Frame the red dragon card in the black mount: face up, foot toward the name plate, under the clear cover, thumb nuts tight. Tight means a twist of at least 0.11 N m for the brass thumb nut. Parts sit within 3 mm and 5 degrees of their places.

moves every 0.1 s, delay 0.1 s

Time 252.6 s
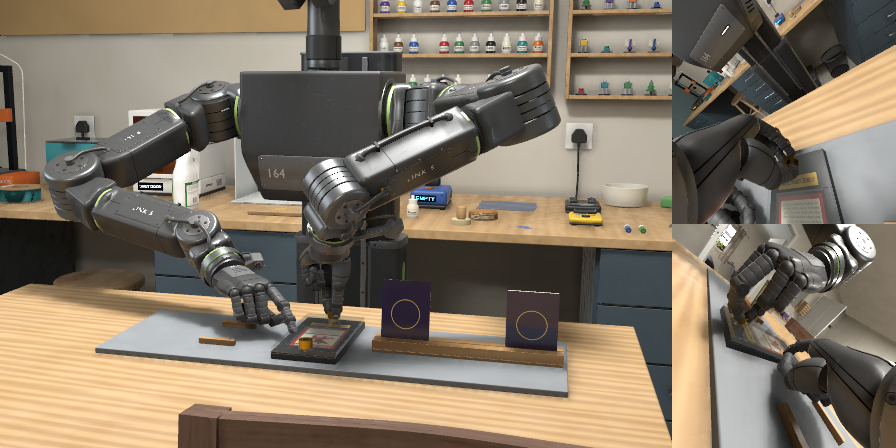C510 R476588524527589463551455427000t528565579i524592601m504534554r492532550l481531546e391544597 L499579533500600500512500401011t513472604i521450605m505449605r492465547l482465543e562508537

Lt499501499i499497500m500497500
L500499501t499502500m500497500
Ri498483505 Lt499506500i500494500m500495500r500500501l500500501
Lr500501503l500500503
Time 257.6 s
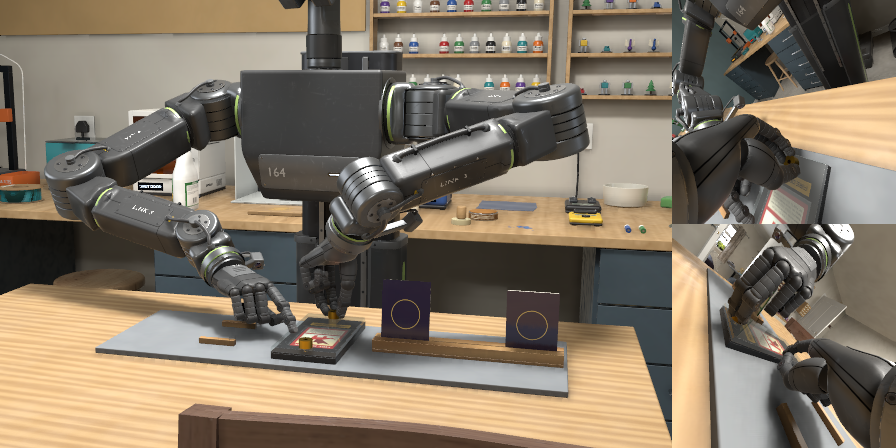C510 R476588524527589463551455427000t528565579i525592602m504534554r492532550l481531546e391544597 L499579533500600499557499418010t516472604i520450605m505450605r491465547l482465543e572513540

Lt494484494m500507497e474487493
L501499501500508499500t493486495i498509497m500505498
Lt493488496i498508497m500503498l500500499
Lt494486495i498509497m500504498
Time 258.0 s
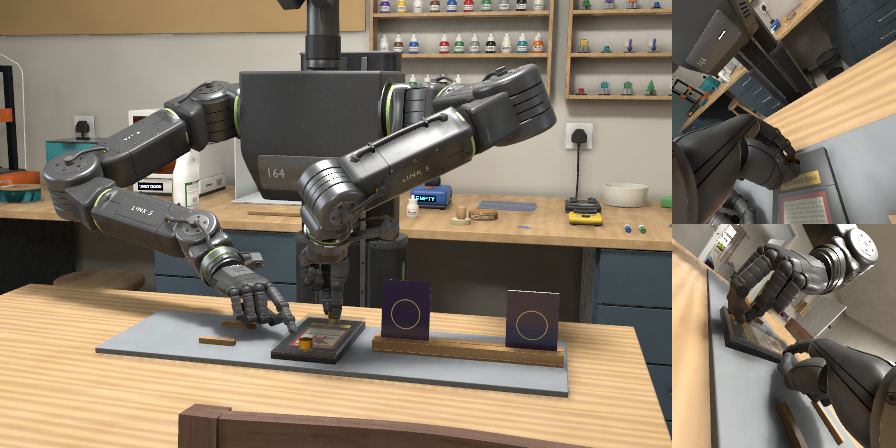C510 R476588524527589463551455427000t528565579i525592602m504534554r492532550l481531546e391544597 L499579533499600500509501400009t516473604i521450605m505452605r491464547l482465543e561508536

Lt497488496i498508497
Lt499495498i499503499m500501499l500500501
Ri497483504 L501498501t501500500i500499500m500499500e498496500
Lt501501500i500499500e498495500
Lt501501500i500498500m500498500
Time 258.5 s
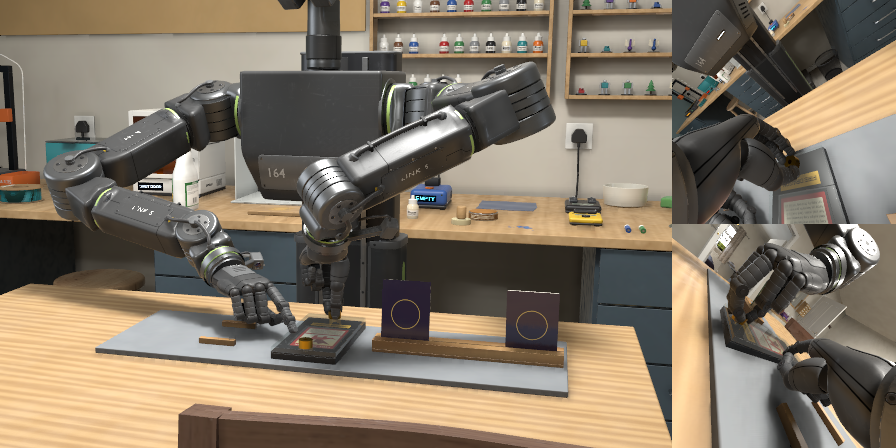C510 R476588524527589463551455427000t528565579i524592602m504534554r492532550l481531546e391544597 L499579533500600500509500400011t514474604i520449605m505451604r491464547l481465543e560507536

Lt500502500i500497500m500498500
L500499500t500505500i500494500m500494500r500500501
Lt499506500i500494500m500491500r500502503l501501502
Ri498484503 Lt499504500r500502505l500501502
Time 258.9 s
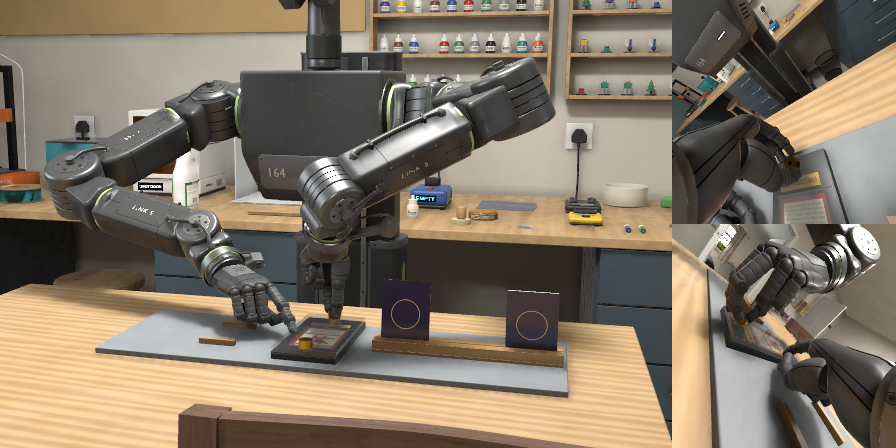C510 R476588524527589463551455427000t528565579i524592602m504534554r492532550l481531546e391544597 L499579533500600500509500400017t514477604i520446605m505448605r491464547l481465543e560506536

Lt499501500m500496500r500501503l501502504
L500500500500495500500r500500502l500500503
L500498501500477500500r500500502l500500503
Ri497483504 L500496501500457500500t499500500l500500502e533497511
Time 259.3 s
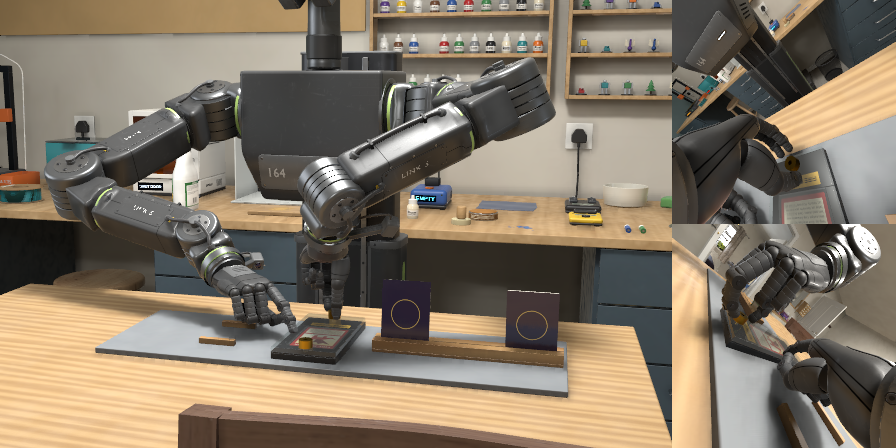C510 R476588524527589463551455427000t528565579i524592602m504534554r492532550l481531546e391544597 L499579533500600500510500401026t513480604i520442605m505441605r491466551l482467547e560506536

L500495500500444500500r500500502e544501516
Ri497483504 L500495500500440501500r500500502
L500496500500439501500l501500501
L500498501500439501500r500500502e540498523
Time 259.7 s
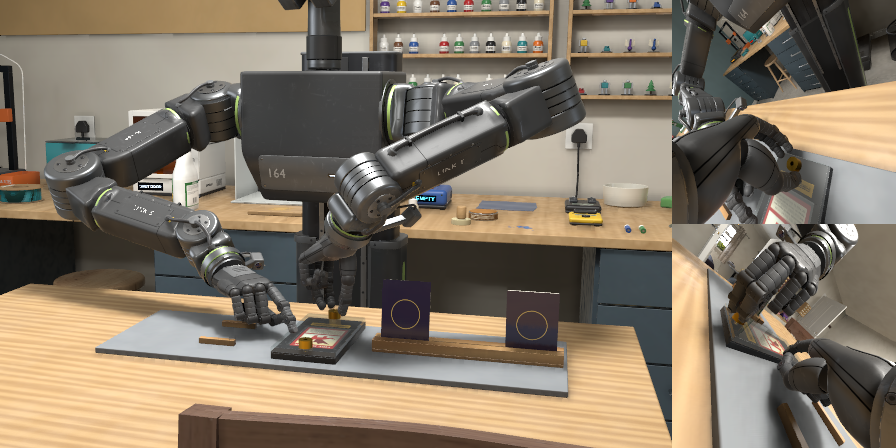C510 R477588524527589463551455427000t528565579i524592602m504534554r492532550l481531546e391544597 L499578533501600500564499423026t513480604i520442605m505441605r492466553l482467549e574506541

L500499501500441501500e535500522
L500499501500443501500
Ri498482505 L499500502500446501500e517498513
L498500503500449501500e515513510
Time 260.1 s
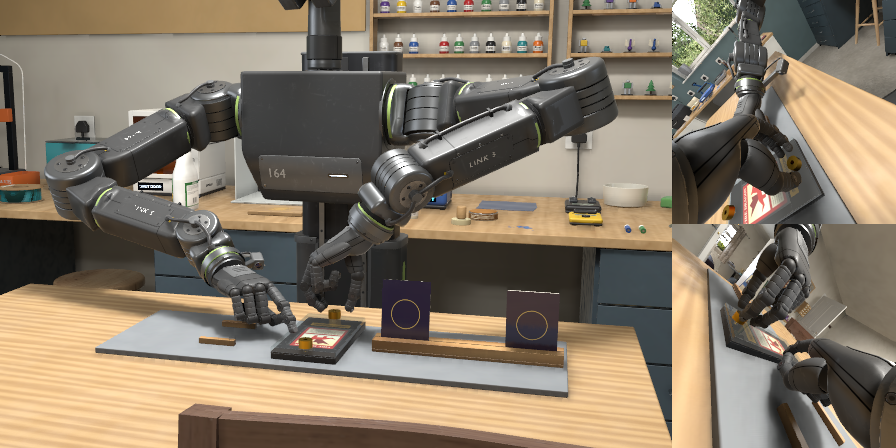C510 R477588524527589463551455427000t528565579i524592602m504534554r492532550l481531546e391544597 L500578533502600500599498487026t513480604i520442605m505441605r492466555l482467550e586505549

Ri498483505 L498501502499449501500e511526506
Ri498483504 L499503499499445501500
L499503498498450502500t500495500i500505500m500504501
Ri498484504 L498503499498468502500m500510501
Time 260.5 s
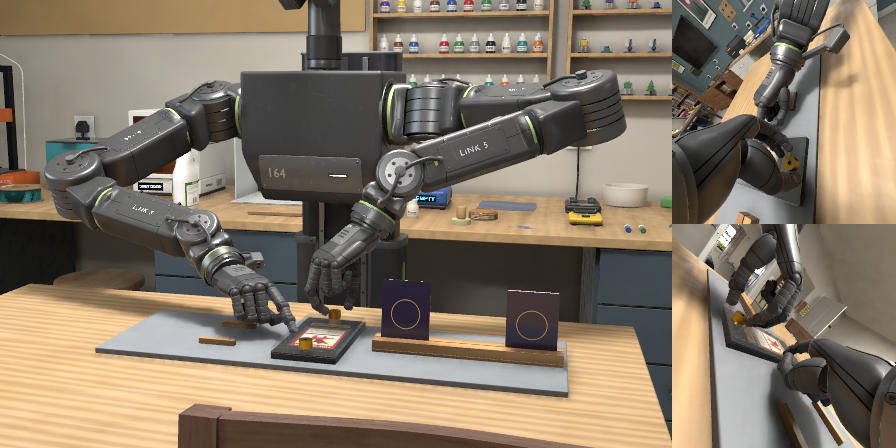C510 R476588524527589463551455427000t528565579i524592602m504534554r492532550l481531546e391544597 L500578534502600502587497549026t512480604i520442605m505441605r492466555l482467550e590511551

Ri498484504 Lt500495500i500505500
Lt500496500i499506500
Lt500496500m500502499
Lt500499500i500501500m500503499
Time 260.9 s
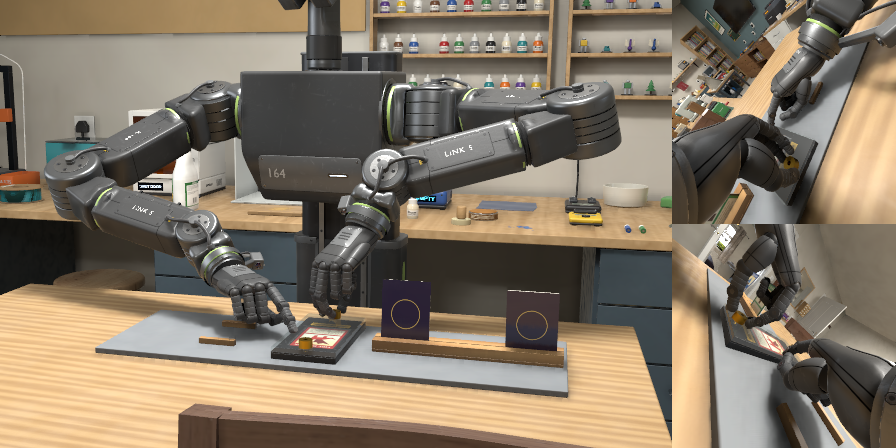C510 R476588524527589463551455427000t528565579i524592602m504534554r492532550l481531546e391544597 L499579533500600500570500571014t513475605i520448606m505449606r492466555l482467550e589514549

Lt501493498i500502499m500506498r500500499
Lt501488496i499505498m500509497r500500497l500500498
Ri498484503 Lt501490497i499504498m500507497
Lt501489496i499504498m500508496
Lt500488496r500500498l501500498
Lr500500498
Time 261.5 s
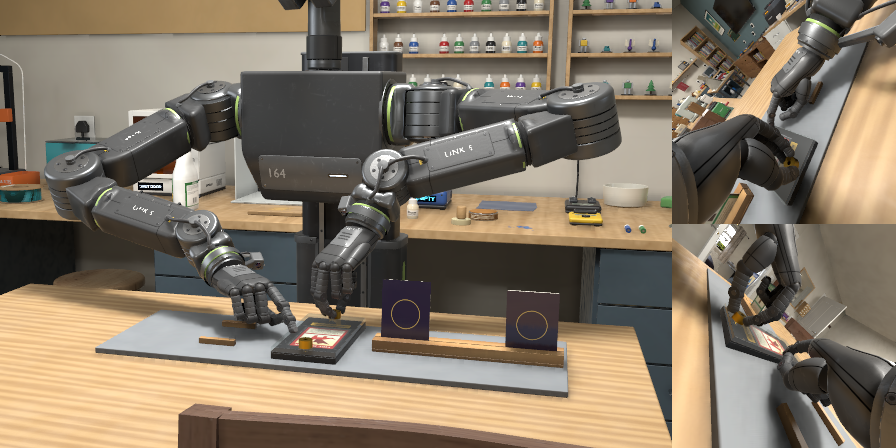C510 R476588524527589463551455427000t528565579i524592602m504534554r492532550l481531546e391544597 L499579533500600500571500571011t513473604i520451605m505450606r492466553l482467548e589514549

Ri497484504 L500500501500508500500r500500498l501500498
L500501501500527499500r500500498l500500498
L500501501500543499500
L500500501501551500500m499509496r500500498l500500498
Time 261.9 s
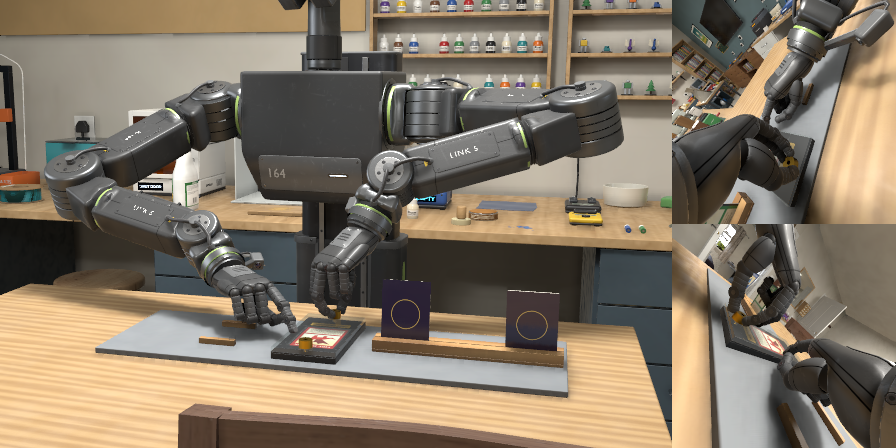C510 R476588524527589463551455427000t528565579i524592602m504534554r492532550l481531546e391544597 L499580533501600500583499556010t514473604i520450605m506450605r492466550l482467545e590513550

L500500500501551501500t498486495i499507498r500499498
L500500499500552501500t497485494i499508497m500510495l500499499
L499500500500553501500t496485494l500499499
L499499501500555501500m500509496r500499499
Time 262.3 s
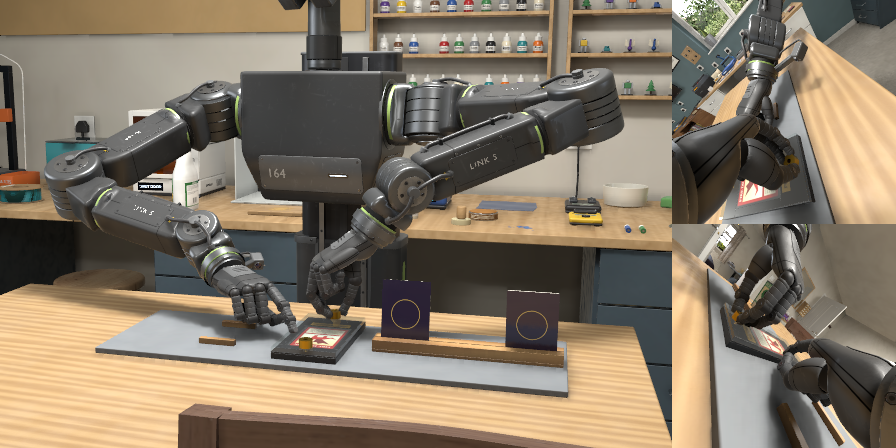C510 R476588524527589463551455427000t528565579i524592602m504534554r492532550l481531546e391544597 L500580533502600500600498496009t516472604i520449605m505451605r492466548l482466544e589509550

L499499502501556501500i498510497l500499499
L499499503501557501500
L499499503501552501500t493486495m500507497r499499499e466506480
Ri497483505 L499498503501536500500
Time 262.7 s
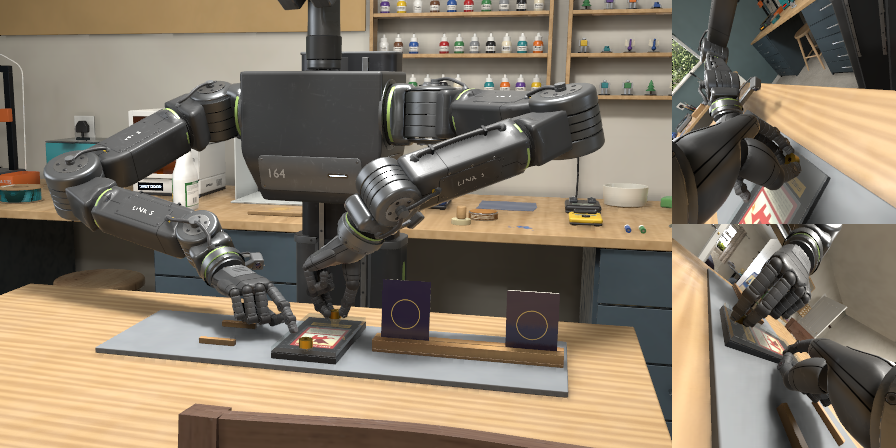C510 R476588524527589463551455427000t528565579i525592602m504534554r492532550l481531546e391544597 L499580533500600500575500434008t516472603i520448605m505455604r492465547l482465543e581514544

Li498512496m500501499
Ri496484504 L501499502t498484494
Lt503485495i498513496m500500501
Ri495485504 L502500501499500500500t505486495i499513495
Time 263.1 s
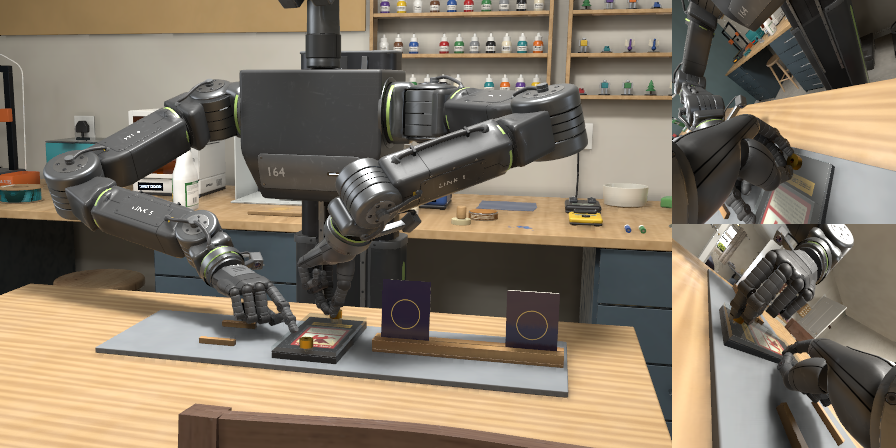C510 R476588524527589463551454427000t528565579i525592602m504534554r492532550l481531546e391544597 L499579533500600501558501418003t508469602i519449605m505458602r491464547l482465543e574514541

Ri495485504 Lt506487496i499514495
Li499511496
L502500501t504493498i498507498m500502499
L502497501t501498499i499502499m500501499
Ri495485504 L502494501t500500499i499500500m500499500
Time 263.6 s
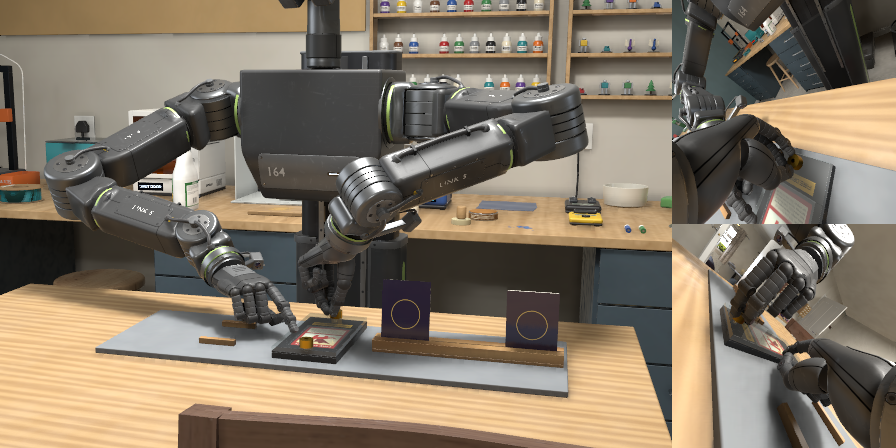C510 R476588524527589463552455427000t528565579i525592602m504534554r492532550l481531546e391544597 L499579533499600500558501418003t508469603i521449606m505458603r491464547l482465543e574514541

L502491501t500501500i500499500m500498500
L501491500t499502500i500497500m500497500
Lt501507501i500494500m500489501r500501503l500501503
Ri496485503 Lt503510502i500493500m500486502
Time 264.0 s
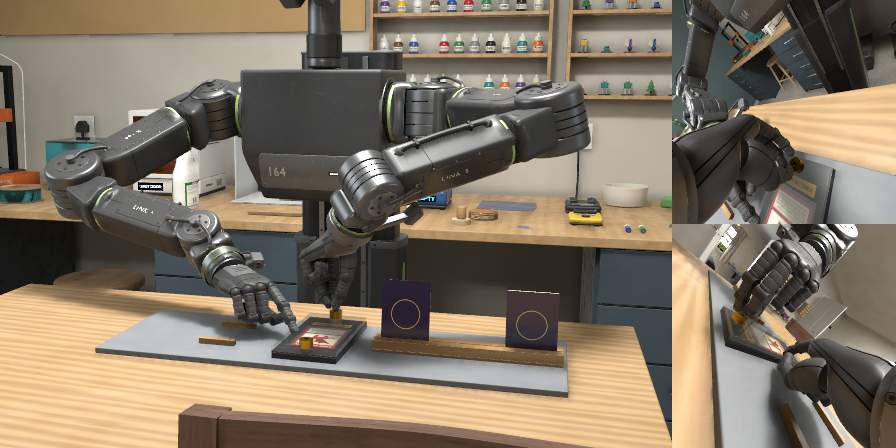C510 R477588524527589463552455427000t528565579i524592602m504534554r492532550l481531546e391544597 L499576533500600500558500418005t508470603i520448606m505457603r491464547l482465543e575513541

Lt504508502m501488502r500501506l501502505
Lt503505501m501493501r500501504l500500503
Ri497486503 Lr500500503
L500501501500495500500r500500502l500500501
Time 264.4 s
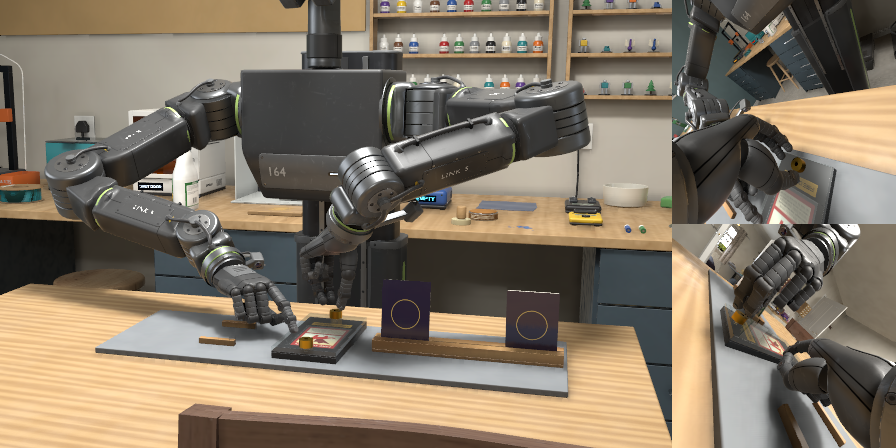C510 R477588524527589463552455427000t528565579i524592602m504534554r492532550l481531546e391544597 L499576533500600500558500418024t511479604i520442606m505443605r491466552l482467547e575513541

L502504501500475500500l500500501e518497510
Ri497485504 L503507502500453499500r500500502e531493518
Ri496485504 L503505502500439500500l500500501e536490523
L502502502500435500500
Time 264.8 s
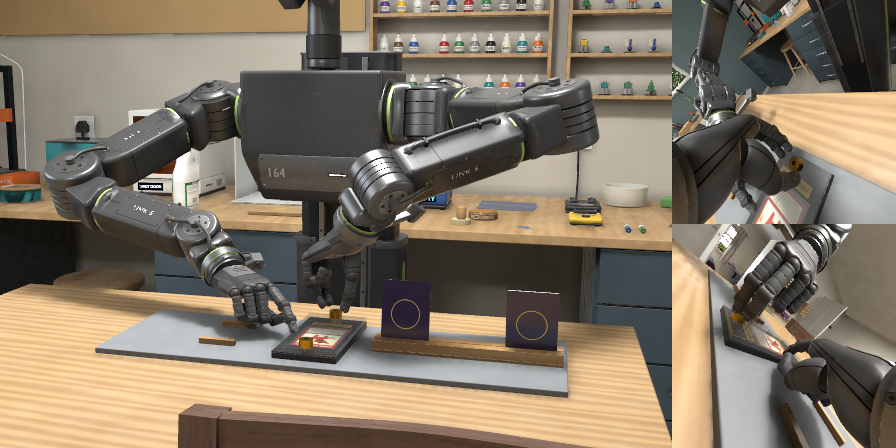C510 R477588524527589463552455427000t528565579i524592602m504534554r492532550l481531546e391544597 L500577533501600500577499436025t512479604i520441606m506442605r491466554l481466548e580512544

L500501501500439501500r500501501
L498502502500443502500i500502500l501501501e520503515
Ri497486504 L497502502499457502500t501496500i500506500m500505500
L498502501499475502500
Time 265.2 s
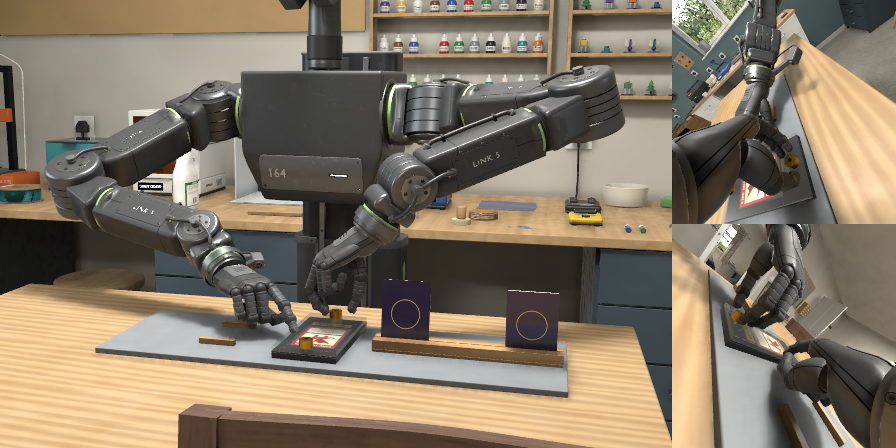C510 R477588524527589463552455427000t528565579i524592602m504534554r492532550l481531546e391544597 L501579534502600501600498507025t512479604i520442606m506442605r491466556l481467549e590509551

Lt500496500i500506500m500505500
Lt500496500i500506500m500505500
Lm500505500
Lt500496500i500501499m500501500
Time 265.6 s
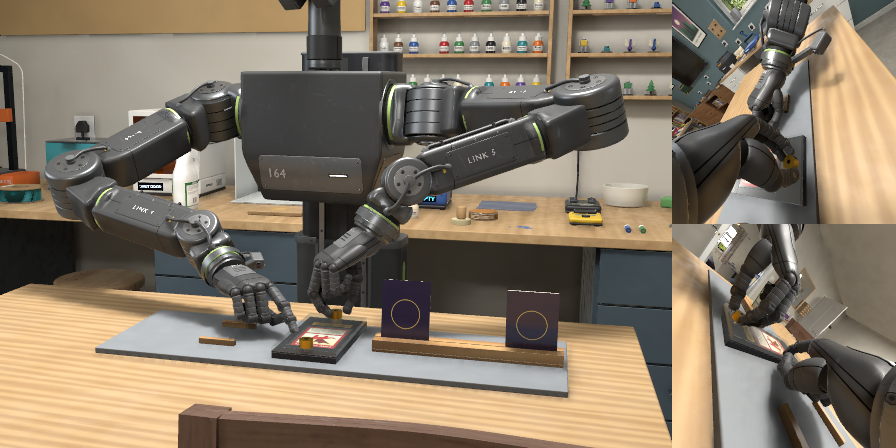C510 R477588524527589463552455427000t528565579i524592602m504534554r492532550l481531546e391544597 L500579534500600500596500528016t513475604i520447606m506447605r491467556l482467550e592511552

Lt500497499i499504498m500502499
Ri496486504 Lt501490497i498508497m499505497r500500498l500500499
Lt502484494i498512497m499509496l501500498
Lt502482493i498512496m499510495r500500497
L500500500m500509496l501500498
Lt501489496i498508497m500507497r500500497l501500498
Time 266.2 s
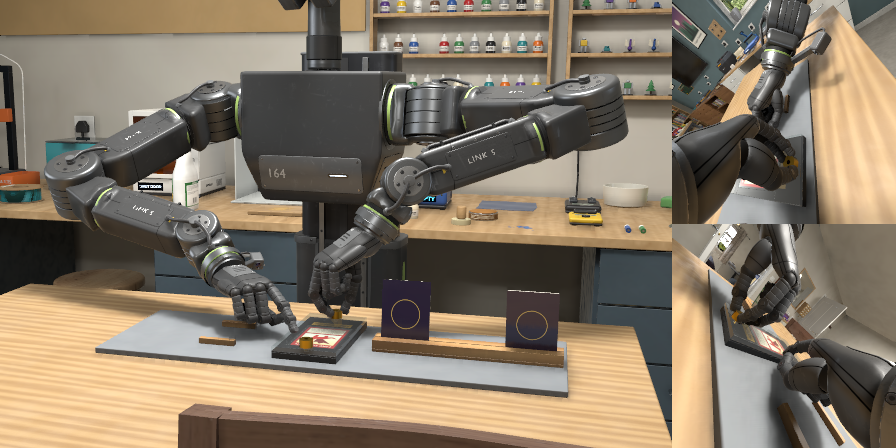C510 R477588524527589463552455427000t528565579i524592602m504534554r492532550l481531546e391544597 L500579534500600500596500528010t513472604i520450606m505449605r491467554l482467548e592511552

L500501500500512500500l500500498e499501499
L501501500500531499500r500500498l500500498
L501501500500547499500t500488496m500508497r500500498l500500498
L500500500501558500500t500486495i498509497r500500498
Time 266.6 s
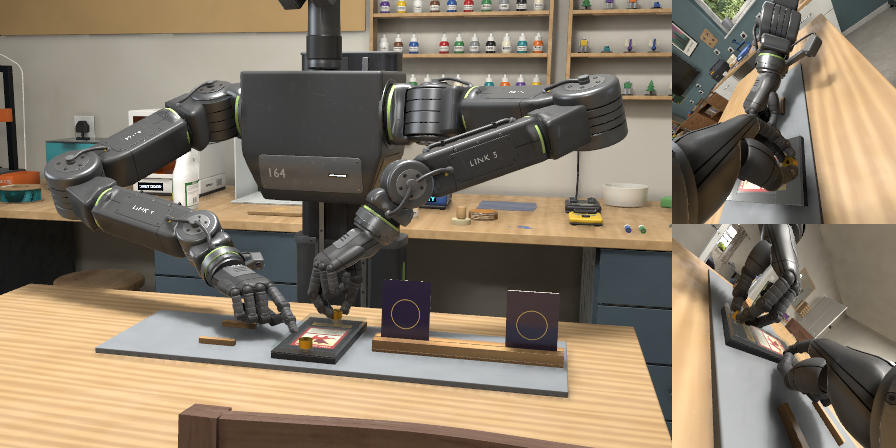C510 R477588524527589463552455427000t528565579i524593602m504534554r492532550l481531546e391544597 L500579534501600500599499514010t513472604i520451605m505449605r492467551l482467546e591511551

L499500501501564501500t500485495i498511496m500509496r500499498l500499498
Ri496485504 L499500503502567501500t498485494i498513495r500499498
L500499504501560501500e461507476
L500499504501540501500t493485494m501505498r500499499l500499499
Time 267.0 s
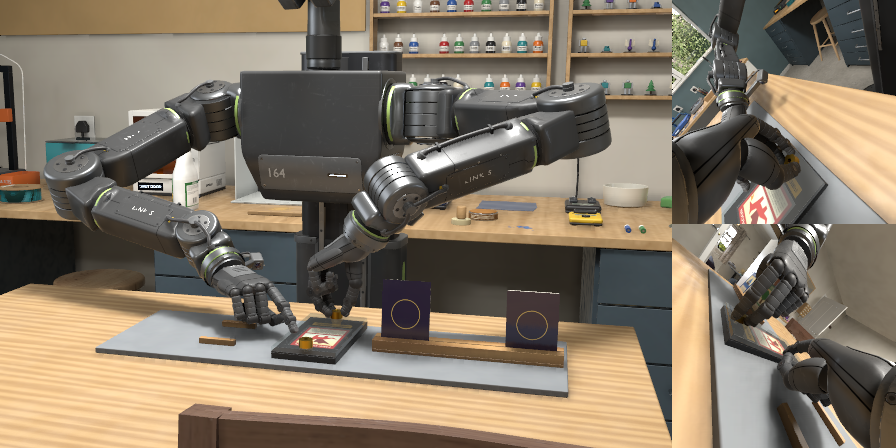C510 R477588524527589463552455427000t528565579i525593602m504534554r492532550l481531546e391544597 L500580533501600499582499443008t518471603i521449606m504452604r492466549l482466544e582515545

hold
Lt489485494m501501499r500499499
L501499503501502499500
Lt487484494i496513495r500499499
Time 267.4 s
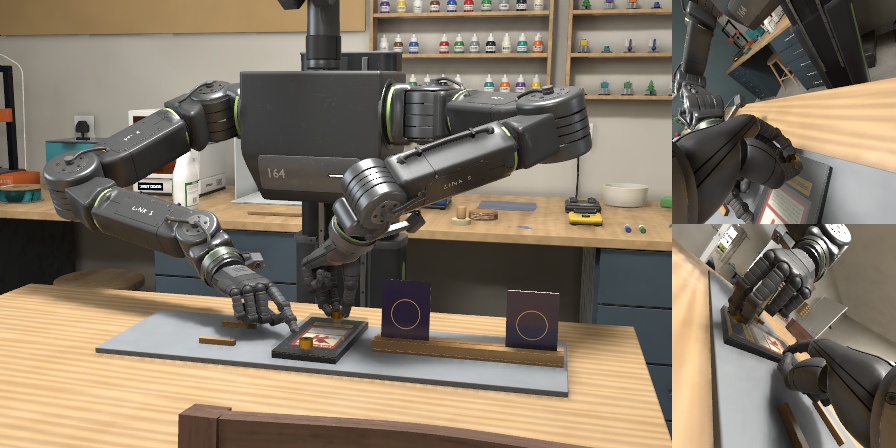C510 R477588524527589463552455428000t528565579i525592602m504534554r492532550l481531546e391544597 L500580533499600500559500419007t521471603i522450606m504455604r492465548l482465543e576515542

hold
Ri495485503 Lt494490497i497509497
L501498503t498497499i500502499m501500500
L501497503t500501500i501500500m500499500r500501500
Ri494485503 Li501499500m500498500
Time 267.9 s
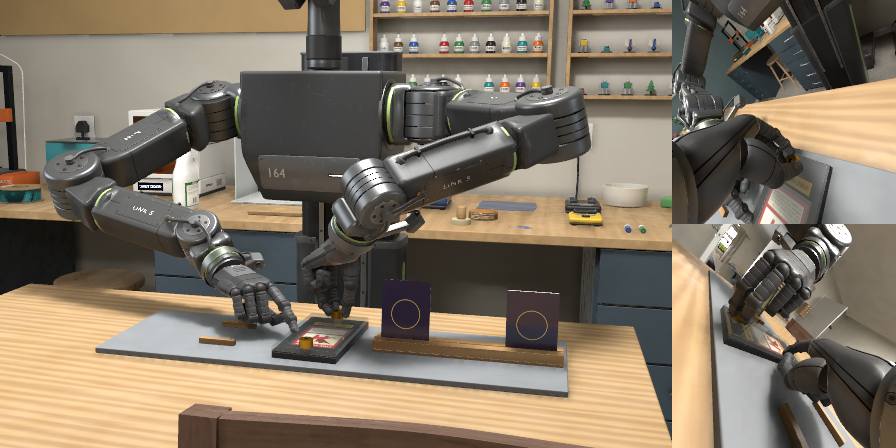C510 R477588524527589463552455428000t528565579i525592602m504534554r492532550l481531546e391544597 L500580533500600500558500419008t521472604i521449606m504454604r492465547l482465543e576515541

Lt499502500i501498500m500497500
Ri494484504 Lt499502500i500497500m500497500
Lt498507500i500492499m500491500r500500502l500500501
Lt495506501i499494500m500489501r500501503l500501504
